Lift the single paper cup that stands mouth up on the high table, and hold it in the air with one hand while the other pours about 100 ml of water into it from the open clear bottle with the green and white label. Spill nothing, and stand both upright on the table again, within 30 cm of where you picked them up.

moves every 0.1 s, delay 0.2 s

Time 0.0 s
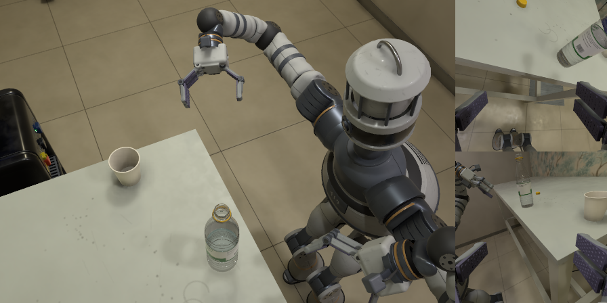C555 R491697426503529404401516502120e532721514 L544696315432573505458456580120e616702277

hold
R498499499 L499499501499501501500
R495497498501501500500 L496497504499502502500
R488495495502502500500 L492494508497504504500
R481491491503503500500 L487490512495506506500
R474489488505504500500 L483487515493508508500
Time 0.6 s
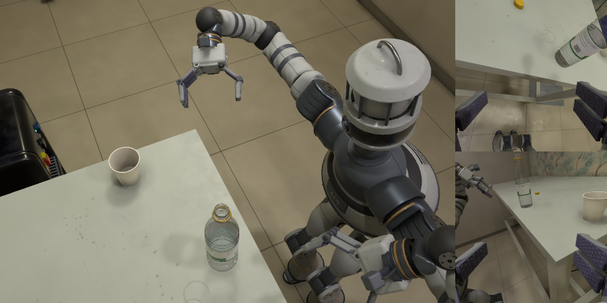C555 R489696425502530405401516503120e530719513 L543695317430572505462457582120e615701278

R469487486506506500500 L481485518491509510500
R466487484506507500500 L480486518490510512500
R465487483507507500500 L480487517489510512500
R465488482508508501500 L480489515489510512500
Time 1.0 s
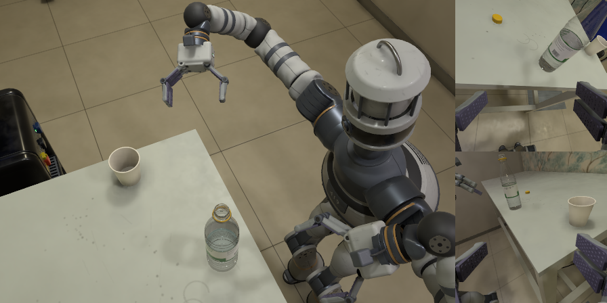C555 R477692420496538407402516511120e521711507 L535690324423563506477463590120e610697278

R465489480508509501500 L481490513489509512500
R466492480508510501500 L482492511489508513500
R468495479509511501500 L483494510489508513500
R471498480510511501500 L484496509488508512500
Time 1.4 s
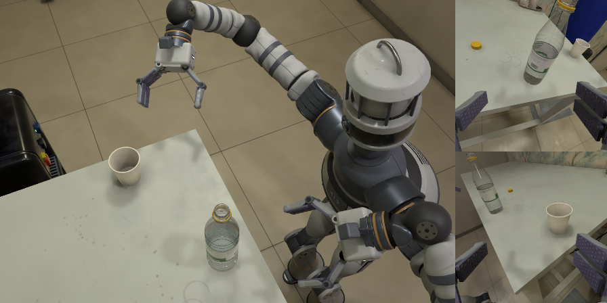C555 R463687412487548413403513522120e512701496 L528686329414551507493476597120e607696279

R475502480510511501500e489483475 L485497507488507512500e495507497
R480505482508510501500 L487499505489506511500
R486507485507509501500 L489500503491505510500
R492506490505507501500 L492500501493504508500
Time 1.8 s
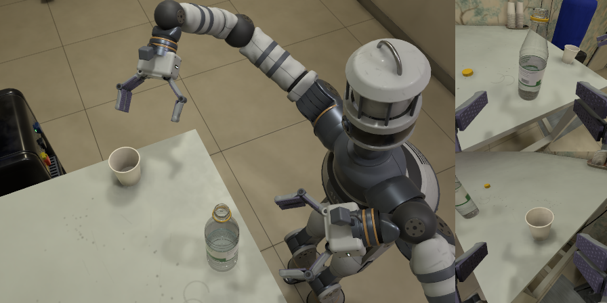C555 R453688404476559423407509536120e507693486 L522685332408538508506492599120e605698278

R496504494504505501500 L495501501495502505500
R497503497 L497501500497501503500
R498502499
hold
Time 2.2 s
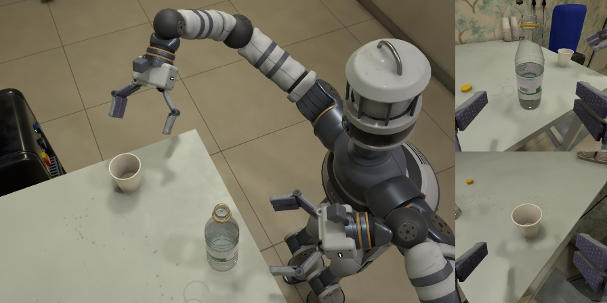C555 R451690401470563428410506543120e507691483 L519685333405531509510500600120e605700278

hold
R501500499 L499500500
R501500495 L493502500
R501501488500499500500 L485504500
R500505475500498500500 L477507500
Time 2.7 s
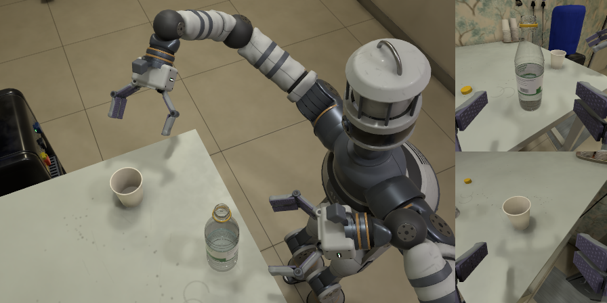C555 R451690401470563428410506543120e507691483 L519685333405531509510500600120e605700278

R500509462500497500500e495489480 L472509501
R497514456500497500500e494488475 L471510501
R495518457e491494474 L472509502
R492523460e490499475 L473509502
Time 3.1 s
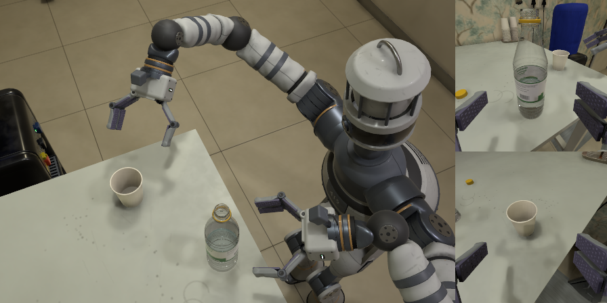C555 R451692390472563428409506541120e505687476 L509688333405531509510500600120e598700278

R490525464 L475508503
R490522470 L479507502
R492520476 L484505501
R494514483 L489504501
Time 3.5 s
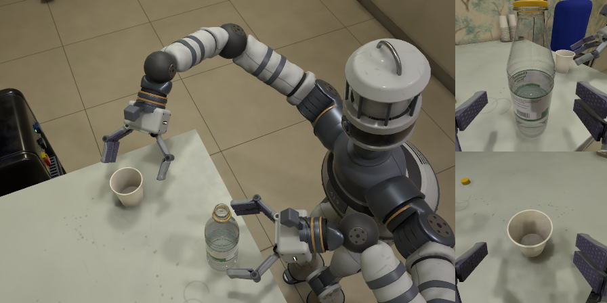C555 R448701374473563428408506540120e501688466 L499691334405531509510500600120e591700280

R496509490 L493502501
R497504496
R499501499
R500500500
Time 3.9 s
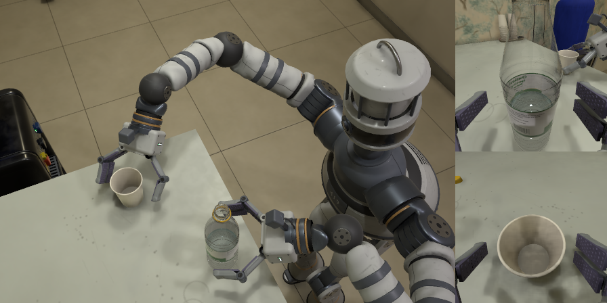C555 R445706368473563427408506540120e499689462 L494692334405531509510500600120e588700280

hold
hold
R500500500500499500460 L500500500500500500460
R500500500500499500460 L500500500500500500460
R500500500500500500460 L500500500500500500460
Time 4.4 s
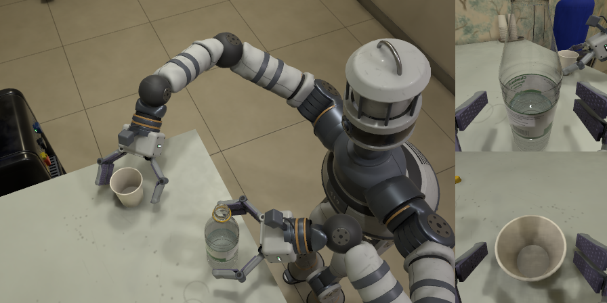C555 R445706368473563427408506539120e499689462 L494692334405531509510500600120e588700280

hold
hold
R500500500500500500460 L500500500500500500460
R500500500500500500464 L500500500500500500460
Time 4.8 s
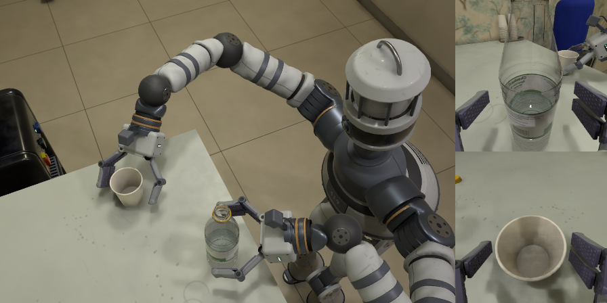C555 R445706368473563427408506539087e499689462 L494692334405531509510500600098e588700280

L500500500500500500481
hold
hold
hold
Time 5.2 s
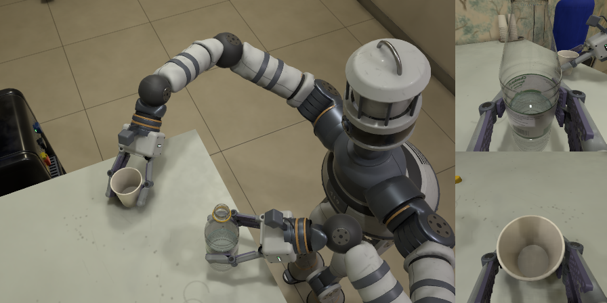C555 R445706368473563427408506539054e499689462 L494692334405531509510500600061e588700280

hold
R500495499 L499495500e496501501
R501490499 L498489499
R505482497 L494482498495500500500
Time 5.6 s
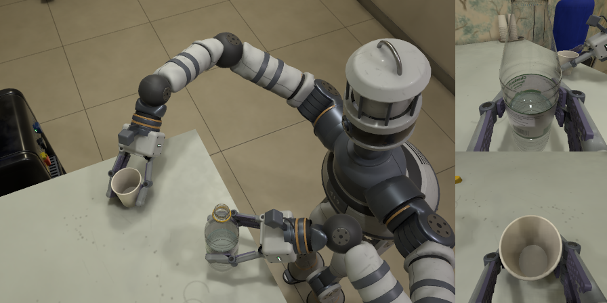C555 R445706368473563427408506539052e499689462 L494692334405531509510500600060e588700280

R508479496 L490478497490500501500
R511480494e509483494 L486479496485500502500
R511483493e511480494 L482482494483500503500
R512486493e512480495 L479485494482500503500
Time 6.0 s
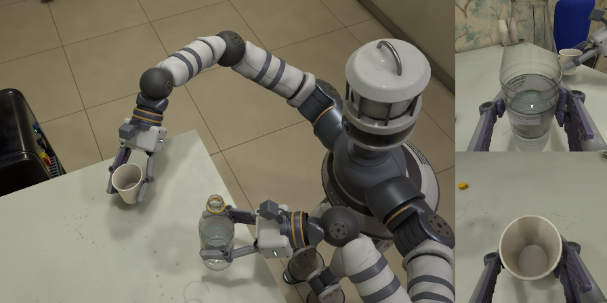C555 R448699366473563427408506539052e501684460 L490685333405531506510512599060e584696283

R513488493e511483495 L478487494481500502500
R512492493e510486496 L477491494481500502500
R511492493e509487496 L477493494481500503500
R510493495e509488497 L477493494481500503500
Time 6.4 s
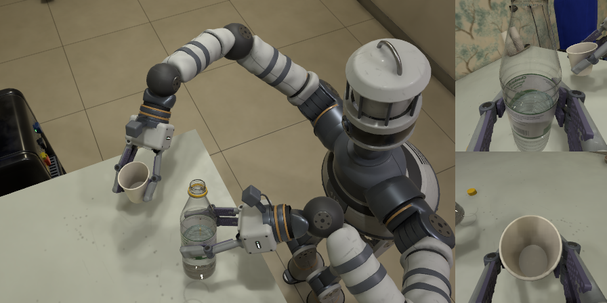C555 R453694363473563427408506539052e506677458 L482680331404530498510537592060e579692287

R508495496e507491497 L477496495481500502500
R507497496e506493497 L476497495481500502500
R506496496e505494498 L477497496481500503500
R505498497e504496498 L478499496481500502500
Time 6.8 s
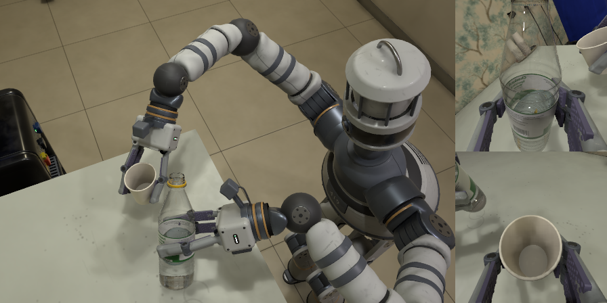C555 R456691361473563427408506539052e509673457 L472678328404525491508560579061e573690291

R504497498e503496498 L478499496480500502500e493490511
R503499499 L478500497481500502500e496485513
R503498499 L479499498481500503500e496484514
L481501499481500502500e496487513
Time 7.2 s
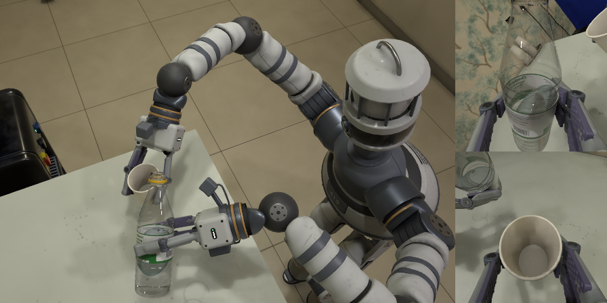C555 R458690360473563427408506539052e511672456 L463678327403519485506579561061e570686296

L483502500481500502500e494488514
R500499500 L486503502482500502500e497488513
L489503503484500502500e496489513
L493502504487500501500e498490511
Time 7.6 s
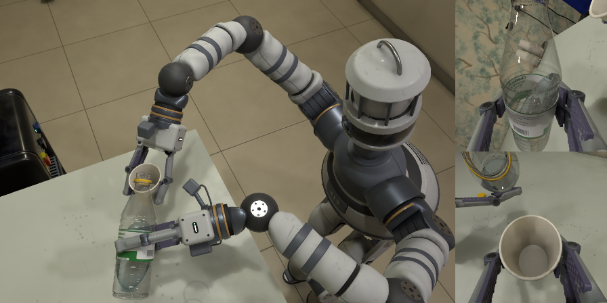C555 R458690360473563427408506539052e511671456 L455679327403512481503592539061e568681301

L496502504489500500500e499492509
R500501500 L498502503493500500500e500493507
L499502503495500500500
hold
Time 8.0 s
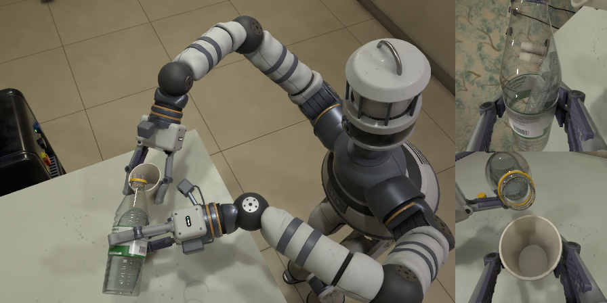C555 R458690360473563427408506539052e511672456 L453680328402508479503597524061e567678305

hold
hold
hold
L500498500498500501500e503495503
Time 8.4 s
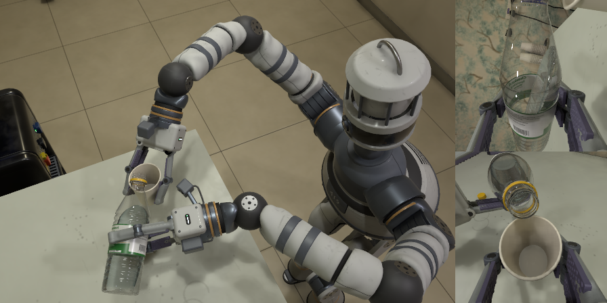C555 R458690360473563427408506539052e511671456 L453680329402507479503597522061e567677306

L500497499496500501500e503493505
L500496499494500500500e504492506
L500494499493500500500e504492506
L500493500492500501500e502493506
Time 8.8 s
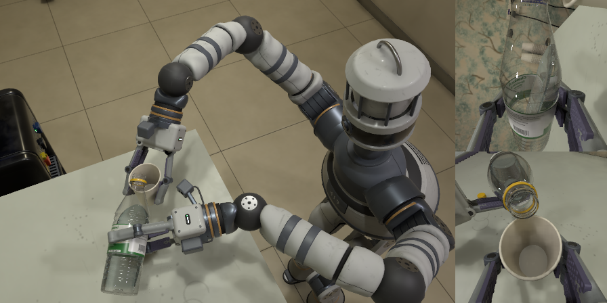C555 R458690360473563427408506539052e511672456 L453679328402506479502598518061e568675307

L500492500492500501500
L500494500493500501500
L500495500495500500500e503494505
L501496501496500500500e503492507
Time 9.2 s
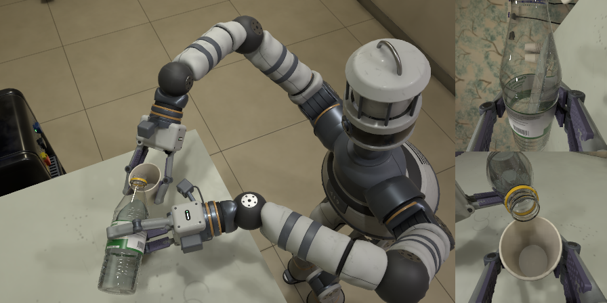C555 R458690360473563427408506539052e511671456 L453677328402502479501600508061e569673309

L501496500496500500500e503492507
Le502496504
L500498500
L500499500499500500500
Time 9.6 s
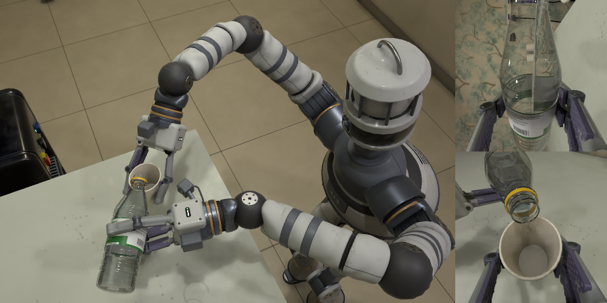C555 R458690360473563427408506539052e511671456 L453675328402501479501600503061e570671311

hold
hold
hold
hold
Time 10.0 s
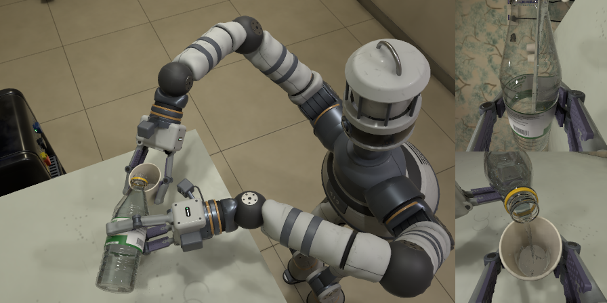C555 R458690360473563427408506539052e511672456 L453675328402501479501600502061e570670311

L500499500499500501500
L500498500
L500497500498500500500
L500497501498500500500
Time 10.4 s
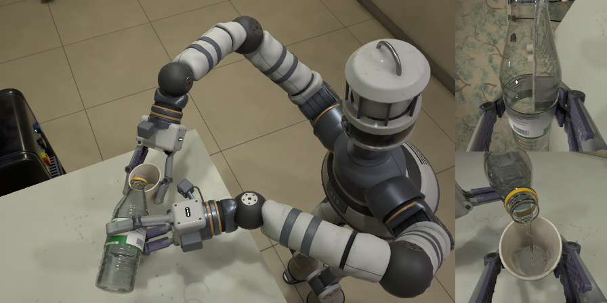C555 R458690360473563427408506539052e511672456 L453675328402500479500600501061e570671311

L501497501498500500500
L501497501498500500500
L500497500498500500500
L500498500498500501500
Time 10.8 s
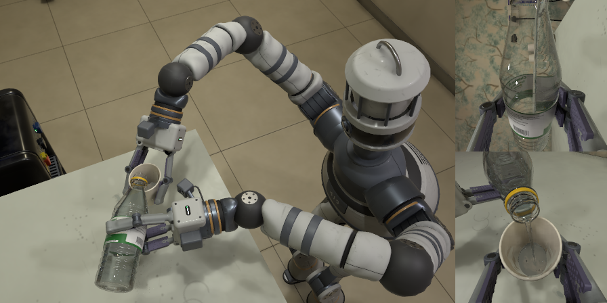C555 R458690360473563427408506539052e511672456 L453674328402500479500600498061e570670312

hold
L500499500
hold
hold
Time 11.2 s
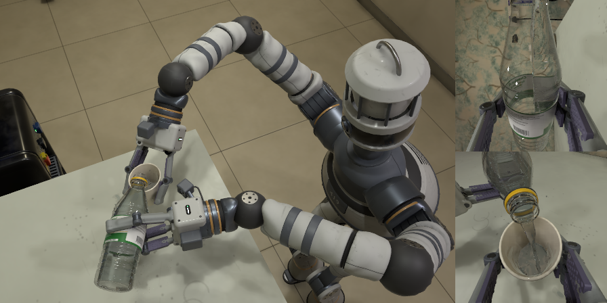C555 R458690360473563427408506539052e511672456 L453674328402499479499600496061e570670312

hold
hold
L501499501499500500500
L501498501498500500500
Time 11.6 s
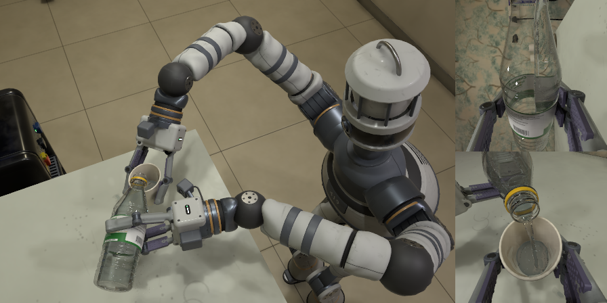C555 R458690360473563427408506539052e511672456 L453673328402499479499600496061e570670312

hold
hold
hold
hold
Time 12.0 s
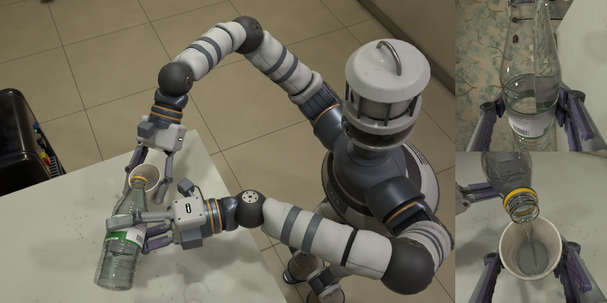C555 R458690360473563427408506539052e511672456 L453673329402498479499600495061e571670312

hold
hold
hold
hold
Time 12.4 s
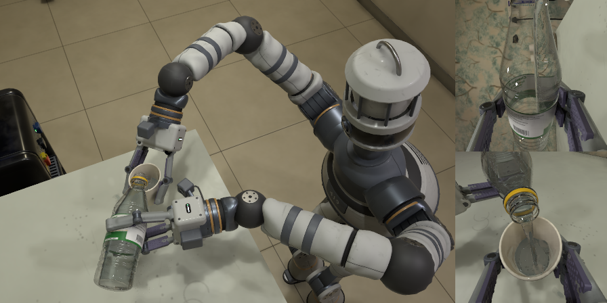C555 R458690360473563427408506539052e511672456 L453673329402498479499600495061e571670312

hold
L500499500
hold
hold
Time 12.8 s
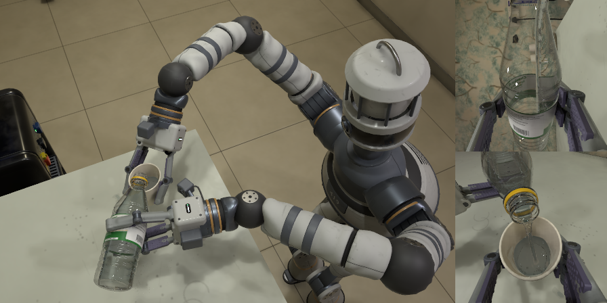C555 R458690360473563427408506539052e511672456 L453673328402498479499600495061e571670312

L500499500499500500500
hold
hold
hold
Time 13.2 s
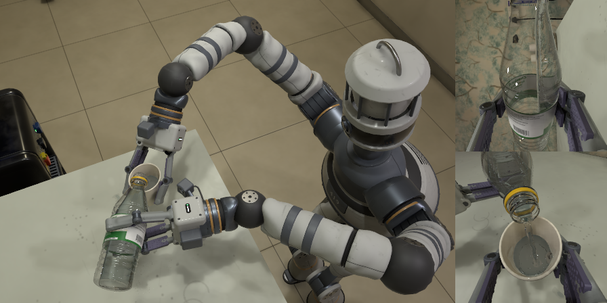C555 R458690360473563427408506539052e511672456 L453673328402498479499600494061e571669312

L500499501
L500499501499500500500
hold
L501499500
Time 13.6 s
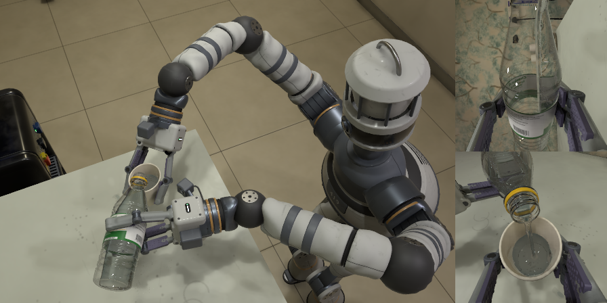C555 R458690360473563427408506539052e511672456 L453673329402498479499600493060e571669313

hold
hold
hold
L500503499503500500500
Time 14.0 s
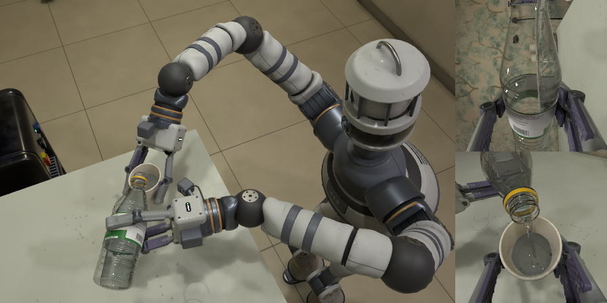C555 R458690360473563427408506539052e511672456 L453672329402498479499600493060e571669313

L500508499507500499500
L500512499513500499500
L500514499517500498500
L500514499519500498500
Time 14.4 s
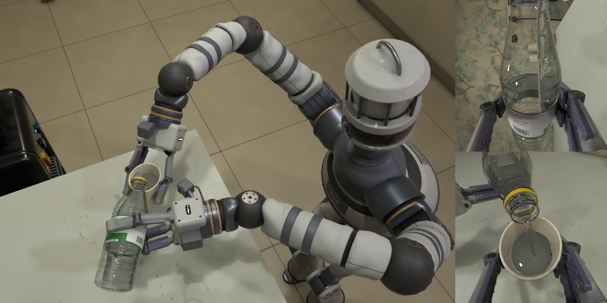C555 R458690360473563427408506539052e511672456 L453675328402501479500600502060e570670312

L501513499519500498500e498508491
L504506497519500498500e502507489
L508499495519500498500
L513496495519500498500
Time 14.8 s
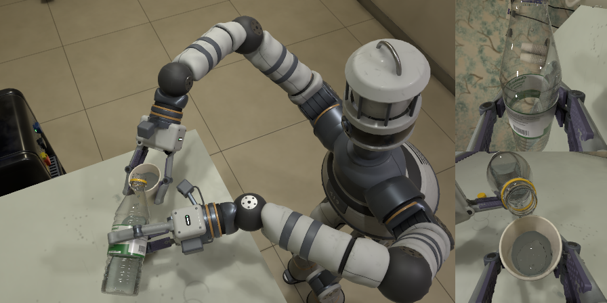C555 R458690360473563427408506539052e511672456 L454680328402509480503596529060e570673308

R500500501 L516496498519500499500
R499501501 L519497500519500498500
R498502501 L520497501519500498500
R497502502 L522498502519500498500
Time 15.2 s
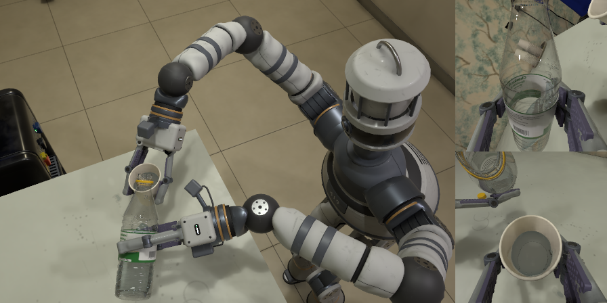C555 R458691360473563427408506539052e510672456 L460679326403516484505584553060e575672304

R496502503 L523499503518500498500e515503487
R495502503 L523499504518500498500
R494503503 L523501505519500498500
R493505504 L524502505519500498500e515508485
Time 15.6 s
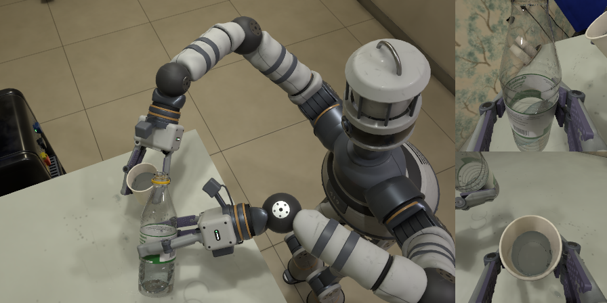C555 R456691361473563427408506539052e510672457 L469678328403523489507568573060e582673299

R492505505 L525503506519500498500e512513483
R491505506 L525504506519500498500e512514483
R491507506 L524506506519500498500e512514484
R490508506 L523507506519500498500e510515485
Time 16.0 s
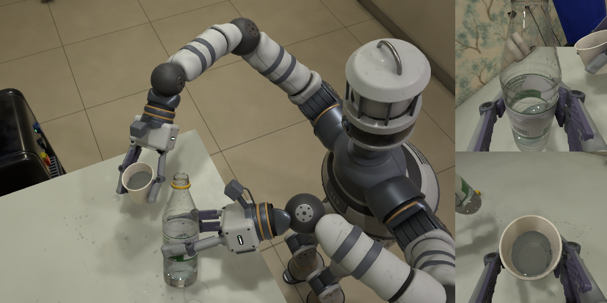C555 R453694363473563427408506539052e508674457 L479679330404527496509545589060e587677293

R489509507 L523509506519500498500e511515486
R489511507 L521511506518500498500e512514487
R490513506 L520512506517500498500
R491514506 L516514505515500498500
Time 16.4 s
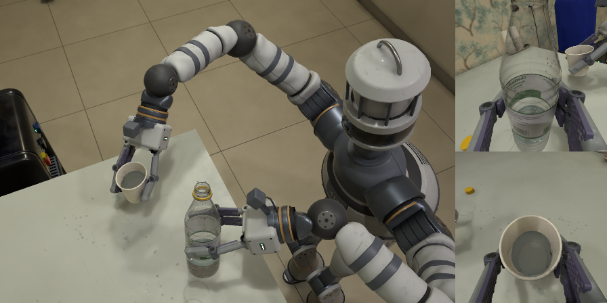C555 R449697365473563427408506539052e506677458 L488683332405530503509520597060e592683287

R492514505 L513515504512500498500
R494515504 L509516503509500499500
R496514502 L506516502505500499500
R498511501 L503513501
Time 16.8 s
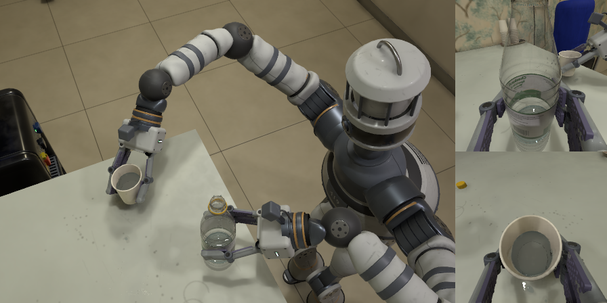C555 R446703367473563427408506539052e505679460 L494689334405531508509502600060e596687284

R499508501 L501509501501501500500
hold
L500501500500500500500
hold
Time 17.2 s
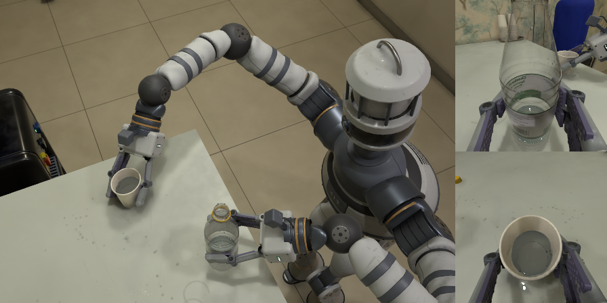C555 R445706368473563427408506539052e504680461 L494692334405530510510500599060e597689283

hold
hold
hold
hold
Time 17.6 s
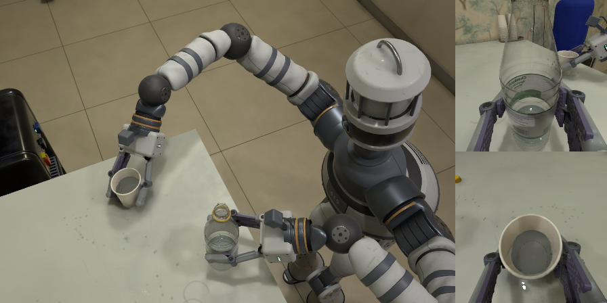C555 R445707368473563427408506539052e504680461 L494692334405531509510500600060e597689283

L500500500
hold
hold
hold
